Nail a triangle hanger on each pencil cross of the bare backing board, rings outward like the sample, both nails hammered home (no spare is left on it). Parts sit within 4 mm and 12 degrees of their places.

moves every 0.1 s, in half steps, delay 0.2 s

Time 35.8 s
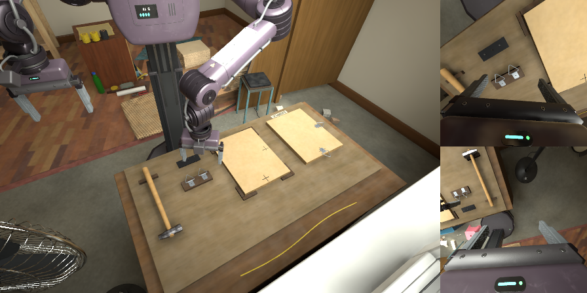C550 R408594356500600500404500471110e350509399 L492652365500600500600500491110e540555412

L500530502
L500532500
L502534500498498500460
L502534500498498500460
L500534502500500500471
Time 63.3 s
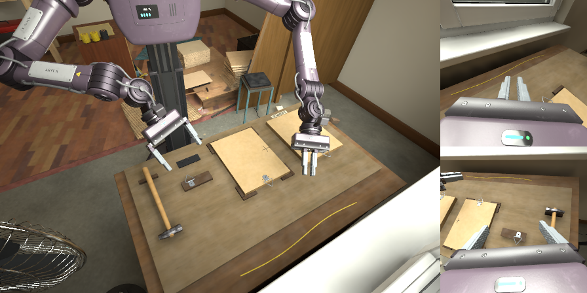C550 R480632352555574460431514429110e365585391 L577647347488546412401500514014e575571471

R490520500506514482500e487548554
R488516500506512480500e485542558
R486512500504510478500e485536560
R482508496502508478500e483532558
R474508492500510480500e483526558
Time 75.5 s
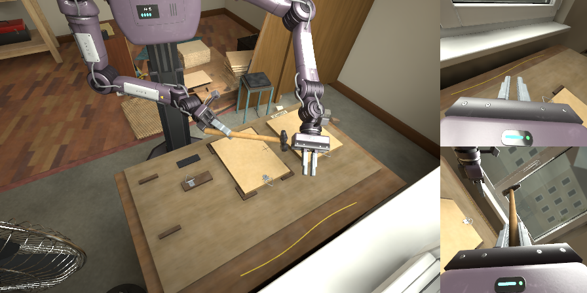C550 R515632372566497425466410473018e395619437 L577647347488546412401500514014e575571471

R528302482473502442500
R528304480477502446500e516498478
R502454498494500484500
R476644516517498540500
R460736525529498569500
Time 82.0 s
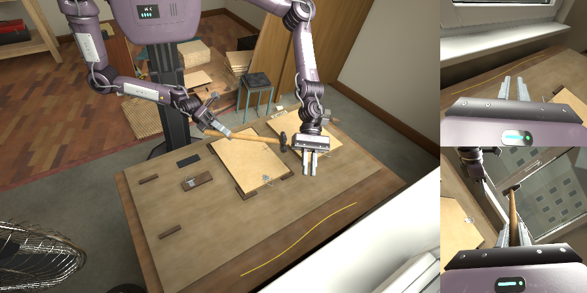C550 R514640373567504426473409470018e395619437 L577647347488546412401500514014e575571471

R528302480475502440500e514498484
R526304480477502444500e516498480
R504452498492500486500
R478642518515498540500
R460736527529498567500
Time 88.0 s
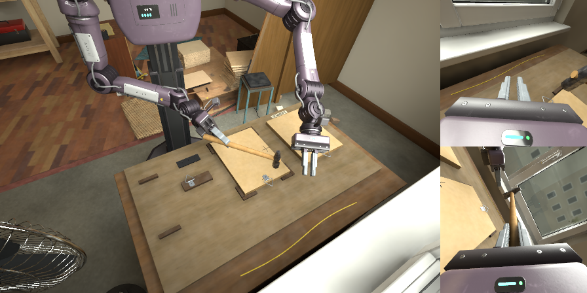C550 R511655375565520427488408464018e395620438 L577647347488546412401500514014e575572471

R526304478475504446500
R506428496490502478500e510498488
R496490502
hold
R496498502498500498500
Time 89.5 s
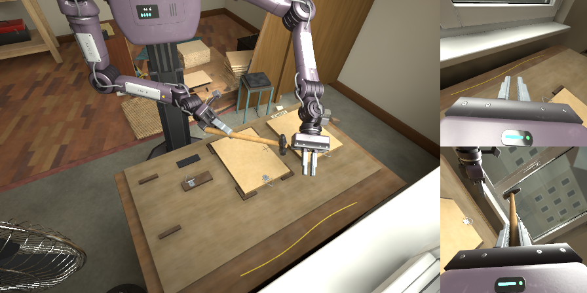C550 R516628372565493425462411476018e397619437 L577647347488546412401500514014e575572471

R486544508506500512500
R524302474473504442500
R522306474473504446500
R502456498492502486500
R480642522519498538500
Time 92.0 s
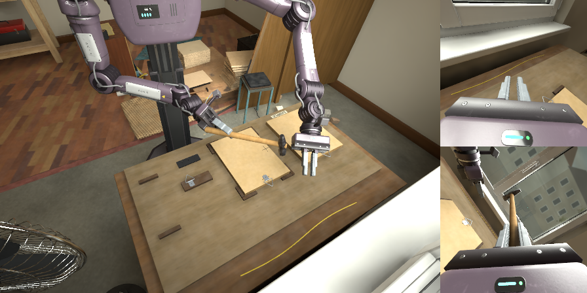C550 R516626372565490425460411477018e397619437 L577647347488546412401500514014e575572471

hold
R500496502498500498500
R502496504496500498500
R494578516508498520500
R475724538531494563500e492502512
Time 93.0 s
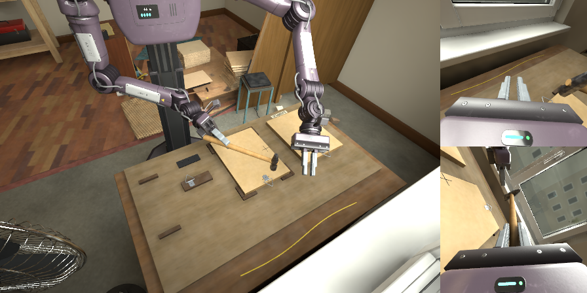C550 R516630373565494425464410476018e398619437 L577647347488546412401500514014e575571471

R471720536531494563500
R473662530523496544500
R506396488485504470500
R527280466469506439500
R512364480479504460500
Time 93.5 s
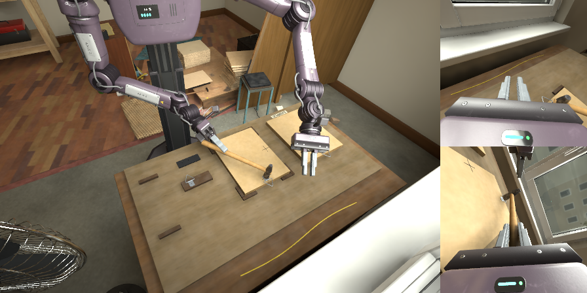C550 R516635374566499425469409474018e396619438 L577647347488546412401500514014e575571471

R490548510504498510500e496500496
R471720536531494561500e488500508
R474662528523496544500
R508396488485502470500
R527280468469504439500
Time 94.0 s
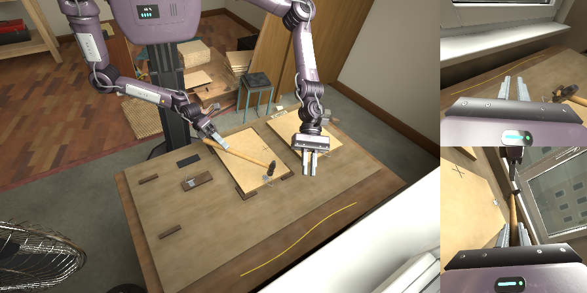C550 R513655377566518427486407465018e396619439 L577647347488546412401500514014e575571471

R512362482481504462500
R490546508506500510500
R471720534531494561500
R474662528521496544500
R506396488483502470500e506500486
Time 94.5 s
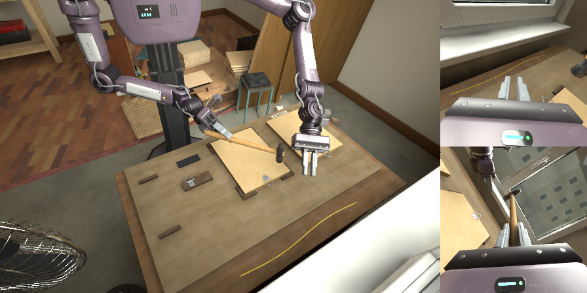C550 R514650376566514426482408466018e397619439 L577647347488546412401500514014e575571471

R527280468469504439500e516498474
R512362482481504460500e518498484
R492546510506500510500
R471720536531494561500
R474660528521494544500
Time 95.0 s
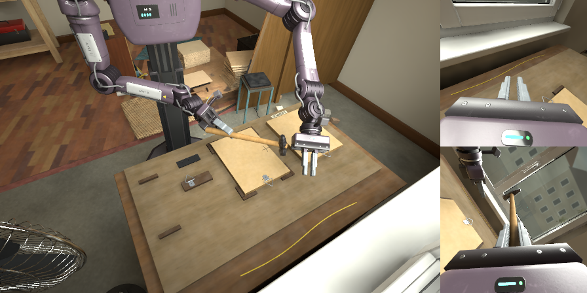C550 R515641375566505425474408471018e397619437 L577647347488546412401500514014e575571471

R506396486485502470500
R525280466469506439500
R512362482479504460500
hold
hold
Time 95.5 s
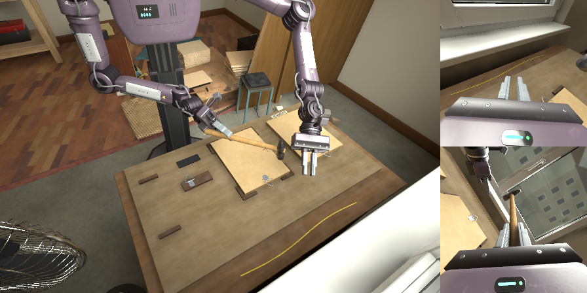C550 R516627373565490425461411478018e398619437 L577647347488546412401500514014e575572471

hold
R496494502498500496500
R496518506502500502500
R486646524521496538500e492500506
R473734540535494565500e494500510
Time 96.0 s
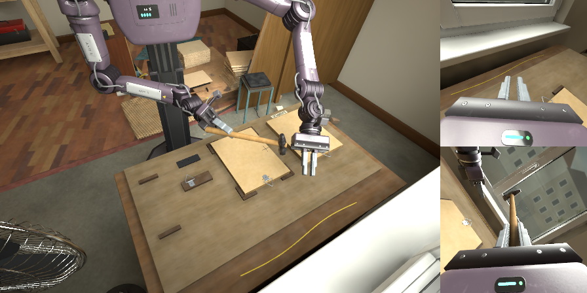C550 R516628373565491425461411477018e398619437 L577647347488546412401500514014e575571471

R488546510506500512500
R519300470469506443500
R517304470471504445500
R500452496492500484500
R482642524519496538500
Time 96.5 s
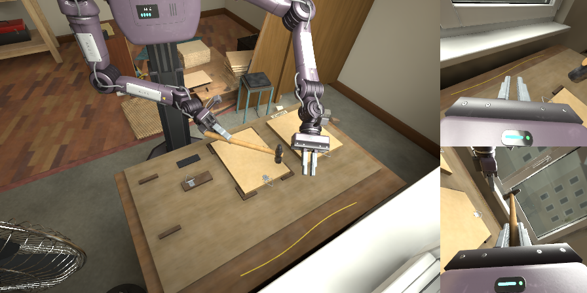C550 R516627373565490425460411478018e398619437 L577647347488546412401500514014e575571471

R471734540533494565500
R490544512506498510500
R519302470471506443500e514498478
R517304470473506446500
R500454496492502486500
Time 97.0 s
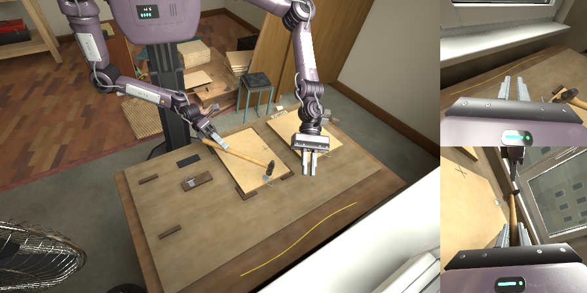C550 R515635374566498425467409474018e397619437 L577647347488546412401500514014e575571471

R484642524519496538500
R471736542533492565500
R488546512504498512500
R519302470471506443500
R519302468473506446500
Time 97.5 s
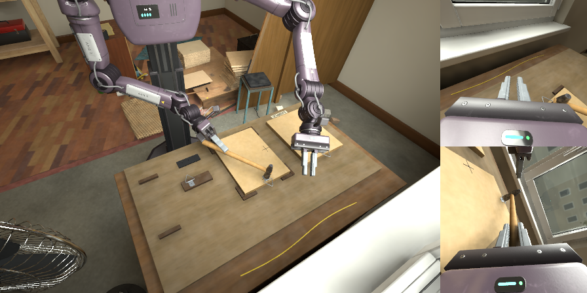C550 R513651377566513426481407467018e397620439 L577647347488546412401500514014e575571471

R500452494492502486500e506500488
R484642524519496538500e490500502
R471734540533492565500
R490546512506498510500
R519304470471506443500
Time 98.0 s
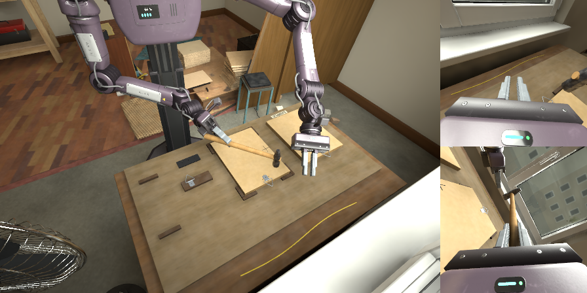C550 R513656377566518427486408464018e397619438 L577647347488546412401500514014e575571471

R517304470471506445500
R500454496492502486500
R482642524519496538500
R469734539533492565500e492502510
R488546512506498510500e498500496
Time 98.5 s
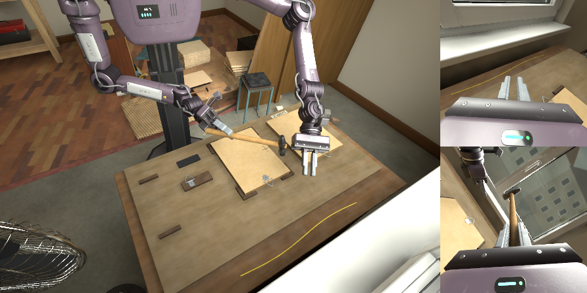C550 R515640374566503425472408471018e397619438 L577647347488546412401500514014e575571471

R519302468471506443500
R519302470471506445500
R504424492488502478500
hold
hold
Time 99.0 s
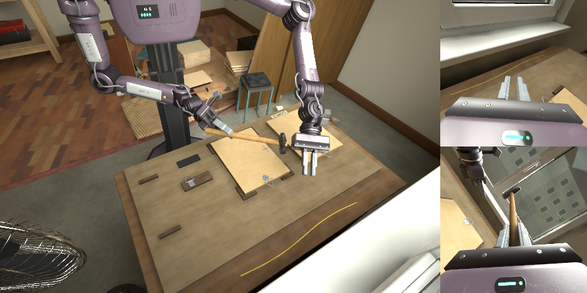C550 R516627373565489425460411478018e398619436 L577647347488546412401500514014e575572471

R494498500
R490524502504500504500
R480652520521496542500
R469736537533494567500
R490544510504498510500
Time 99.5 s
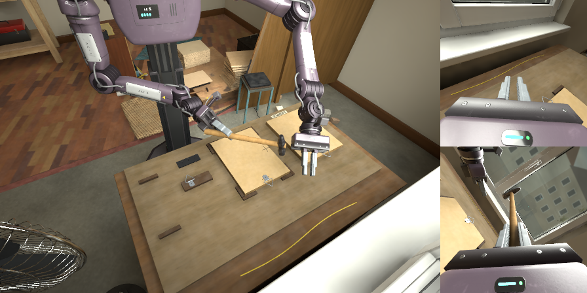C550 R513649375566512426480408467018e397619438 L577647347488546412401500514014e575571471

R520302472471506441500e512498480
R518304472475506446500
R500452496494500486500
R482642522517496538500
R469736537531494567500
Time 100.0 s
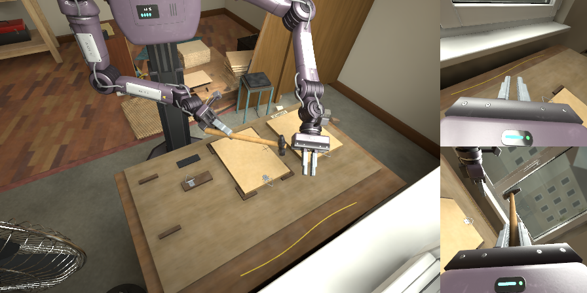C550 R515633373566496425465410474018e397619436 L577647347488546412401500514014e575572471

R488546512506498512500
R520302472473506442500
R518304472473506444500
R500452496492502486500e506498488
R482642524517496540500
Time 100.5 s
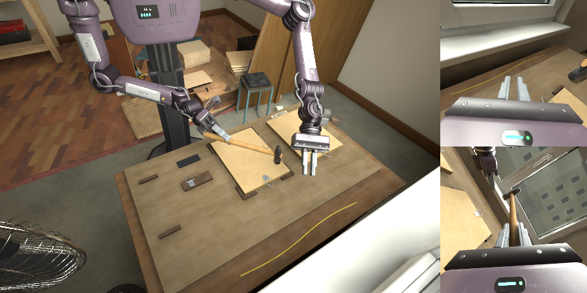C550 R516628372565491424460411477018e398619437 L577647347488546412401500514014e575571471

R469734535531492567500
R488546512506498510500
R520302472473506442500
R520304472473506446500
R500454496492502486500
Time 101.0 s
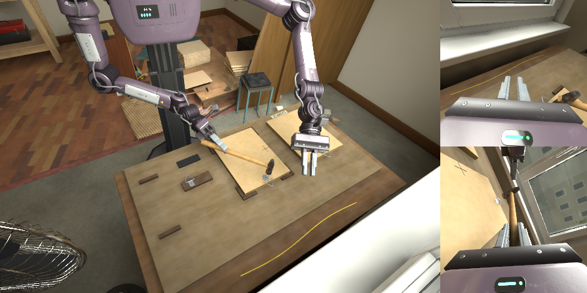C550 R515635373566499425467409473018e397619437 L577647347488546412401500514014e575571471

R482644524517496538500e490502504
R469736537531492567500e492502506
R488546510506498512500e498500500
R518304472473506442500e512498486
R518306472475506444500
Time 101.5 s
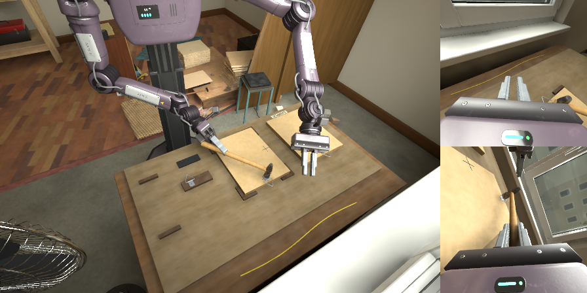C550 R513652376566514426482407467018e396620438 L577647347488546412401500514014e575572471

R502452496492502486500
R482640522517496540500
R469734537531492567500
R488544510506498510500
R520302472473506442500
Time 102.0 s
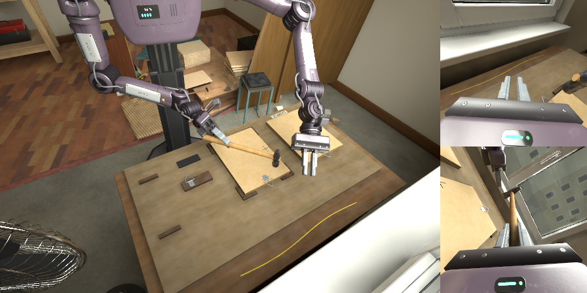C550 R512656376566519427487407465018e396620438 L577647347488546412401500514014e575572471

R518304472475506444500e516496480
R502426494488502478500
hold
hold
R496498500500500498500
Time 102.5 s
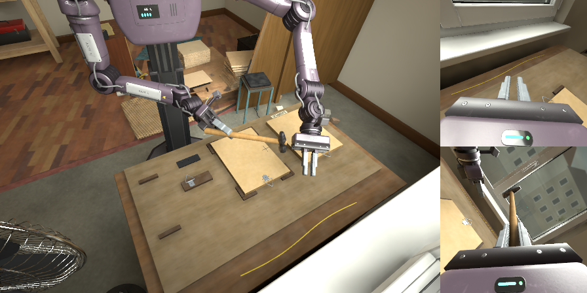C550 R515627372565490424460411478018e398619436 L577647347488546412401500514014e575571471

R496524502506498506500
R482650522521496544500
R467736537531494569500
R488546510506498510500
R522302472473506440500
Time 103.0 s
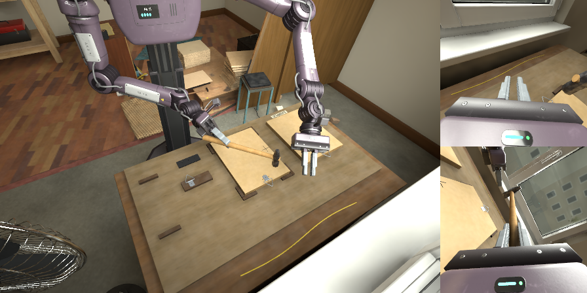C550 R512657376565520427487408464018e396619438 L577647347488546412401500514014e575571471

R521304470475506446500e516498480
R500454496492500486500
R480642524517496538500
R467736539531494567500
R490544510504498512500
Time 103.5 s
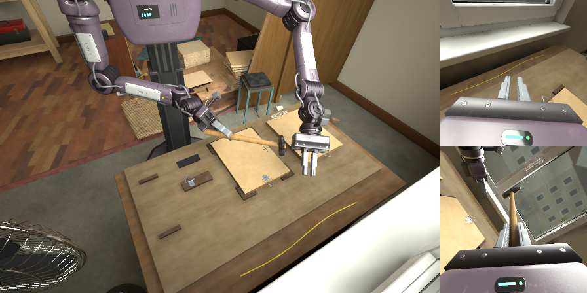C550 R514641374566505425473409470018e396619437 L577647347488546412401500514014e575572471

R523300470473506442500e512498480
R521304470475506444500e516498478
R502454496494500486500e506498494
R480644524517496540500e488500510
R465736539531494567500
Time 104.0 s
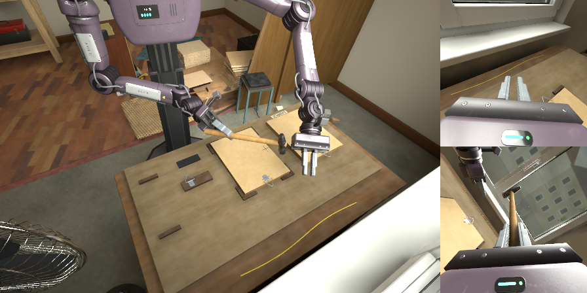C550 R515633372566498425466410473018e397619436 L577647347488546412401500514014e575572471

R488544512504498510500
R522300472473506442500
R521306470475506446500
R502454494492502486500
R482642524517496540500
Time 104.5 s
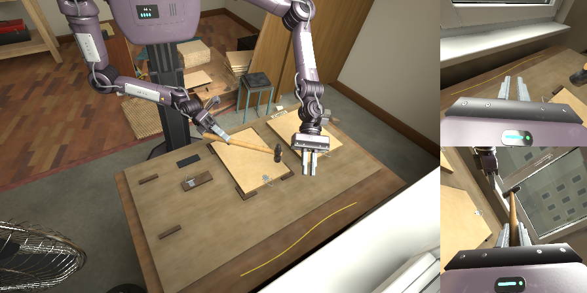C550 R516628372565492424461411476018e397619437 L577647347488546412401500514014e575571471

R467734539531492567500e490500508
R486546510506498512500e496500496
R521304470473506442500e512498484
R522306472475506444500
R502452496492502484500
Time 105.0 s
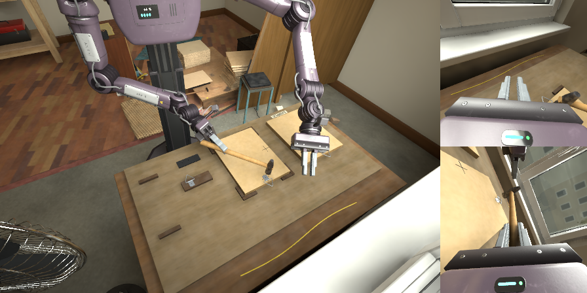C550 R515636373566500425469409472018e396619436 L577647347488546412401500514014e575571471

R480640524517496538500
R465734539531492567500
R488544510504498512500
R523302470473506442500e514498482
R523304470475506444500
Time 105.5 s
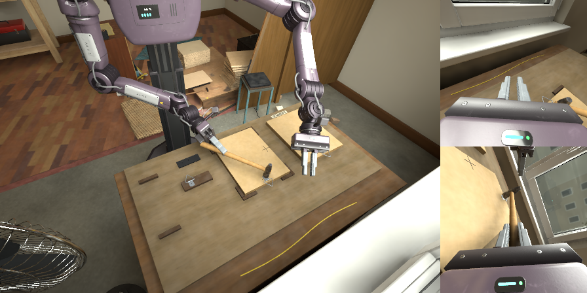C550 R512652376566515426483408466018e396619438 L577647347488546412401500514014e575572471

R502452496492502484500
R480640524517496540500
R465734539531492567500
R488544510506498510500
R522304472473506442500e514498482
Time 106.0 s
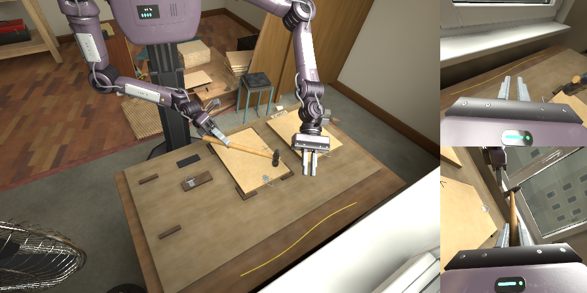C550 R512656376566520427487408464018e396620438 L577647347488546412401500514014e575572471

R523304470475506446500
R504428492490502478500
hold
R496496502498500498500
hold
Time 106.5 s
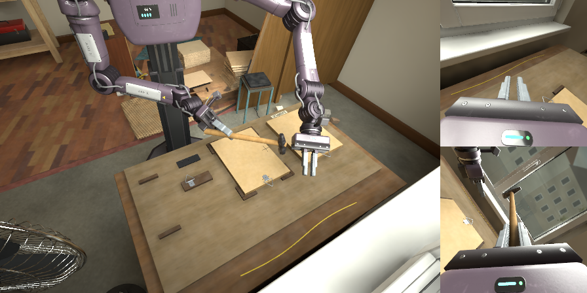C550 R516627372565491424460412476018e397619436 L577647347488546412401500514014e575572471

hold
R494522506502500506500
R480648526519496542500
R467736539531494569500
R490546510504498512500
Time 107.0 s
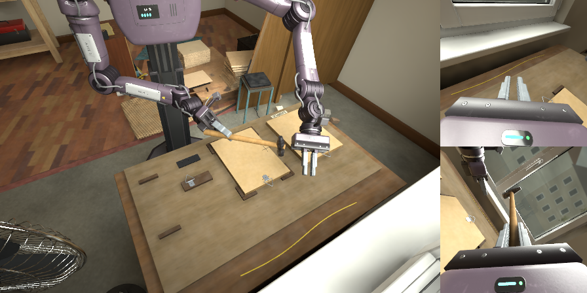C550 R514641374566505425473408470018e396619437 L577647347488546412401500514014e575572471

R523302470473506442500
R521304470475506446500
R500454496492502486500e506498488
R480642524517496538500
R467734537531492567500
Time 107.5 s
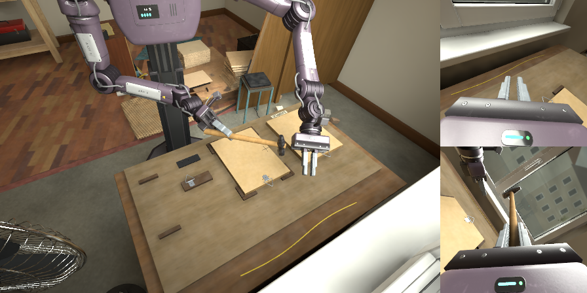C550 R515630372565494424463410476018e397619436 L577647347488546412401500514014e575572471

R488544512506498512500
R522302472473506442500
R521306470475506444500
R502454494492502486500
R480642524517496540500e488500502
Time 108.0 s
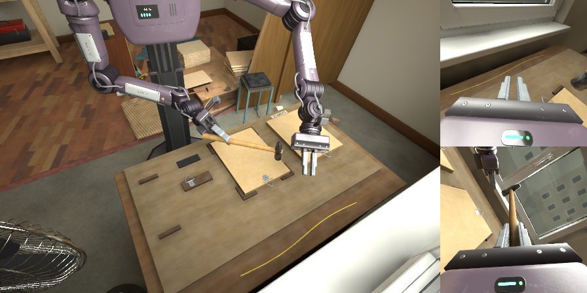C550 R516628372565492424461411476018e398619437 L577647347488546412401500514014e575571471

R465734539531492567500
R488544510506498510500
R522302472473506442500
R523304470475506444500
R502452496492502484500
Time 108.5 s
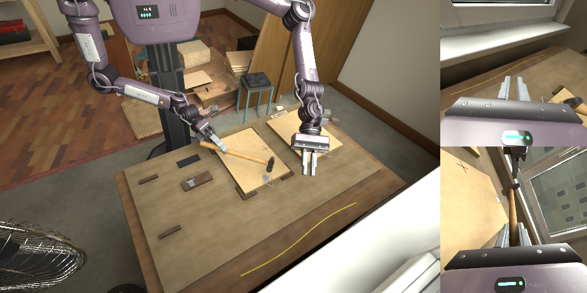C550 R515631372565495424464410475018e397619437 L577647347488546412401500514014e575571471

R480638524517496538500
R465732539531492567500e490500508
R488544510504498512500e498500496
R523302468473506442500e514498484
R523302470475506442500e520498484
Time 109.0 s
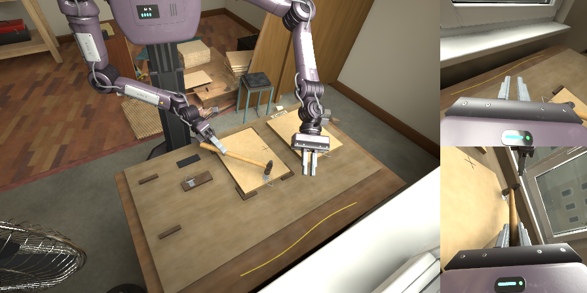C550 R512653376566516427484407466018e396619438 L577647347488546412401500514014e575571471

R502452496492502484500
R480640524517496538500
R465734539531494567500
R488544512504498512500
R522302472473504442500
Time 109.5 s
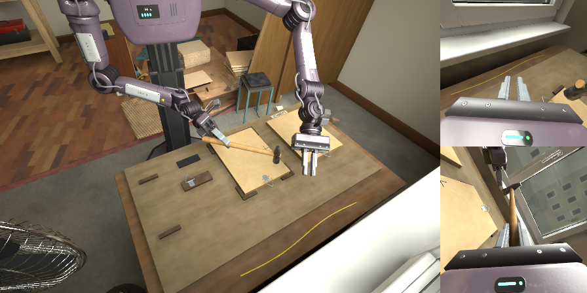C550 R512656376565520427488407464018e396619438 L577647347488546412401500514014e575571471

R521302468475506444500
R504424490490504478500
R498488500496500494500e504500492
Re502500490
R496496502
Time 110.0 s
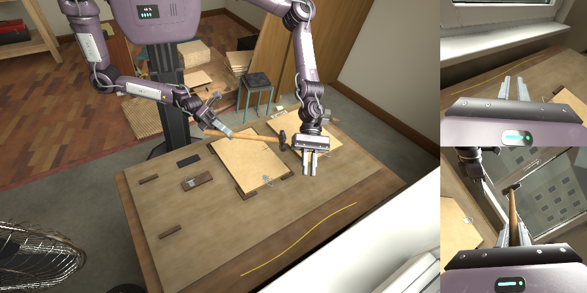C550 R516628372565491424461411477018e398619436 L577647347488546412401500514014e575572471

R496496502
R496496496502500500500
R490522492508500508500
R474650510521496544500
R461738529529494569500
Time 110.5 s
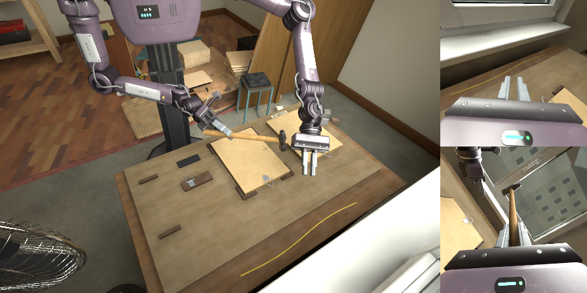C550 R515629371565495424464411474018e397619435 L577647347488546412401500514014e575572471

R488544508504500510500
R526300476477504440500e512496484
R524304474479504444500e514496480
R502452496494502486500e508500494
R478642522515498540500e492502508
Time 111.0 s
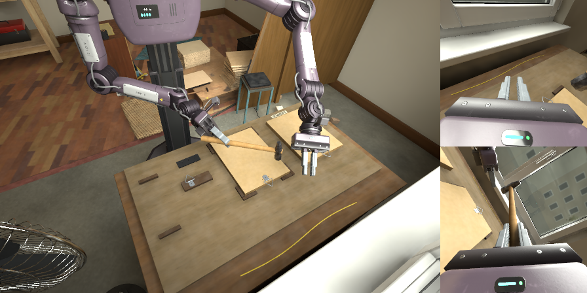C550 R515629370565495425463411473018e396619435 L577647347488546412401500514014e575571471

R463736535527494568500
R488546510504498512500
R526302474475504440500
R524304474477506442500
R504426494
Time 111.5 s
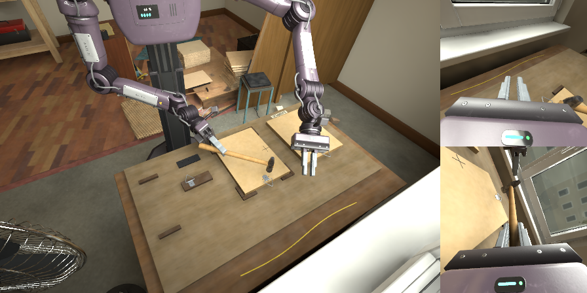C550 R515631370565497424465410473018e396619436 L577647347488546412401500514014e575571471

hold
R496496502
R496496500
R496498496500498498500
R492524496506496508500
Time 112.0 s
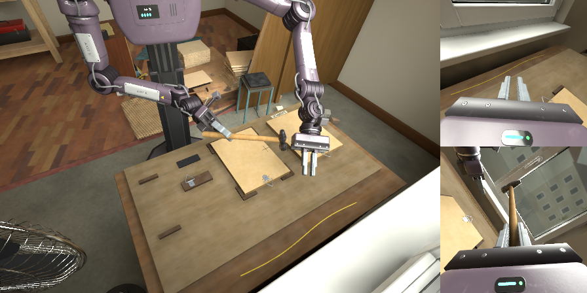C550 R515628370565494424462411475018e397619435 L577647347488546412401500514014e575571471

R474650510519494546500
R460734525525494568500e494500502
R486546508504500510500e500500496
R528300480479504440500
R526302478481504442500
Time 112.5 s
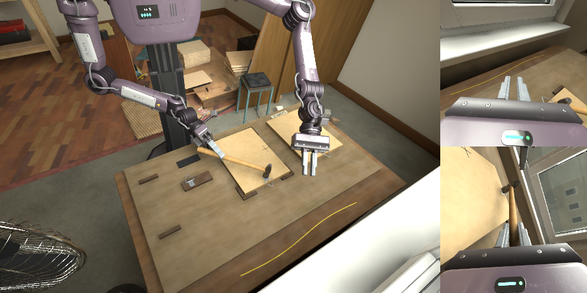C550 R511653372566519427487408464018e394619435 L577647347488546412401500514014e575572471

R504448498494500484500
R476640516511498540500
R458734527523496568500
R486544508504500512500
R528302480479504440500e510498484
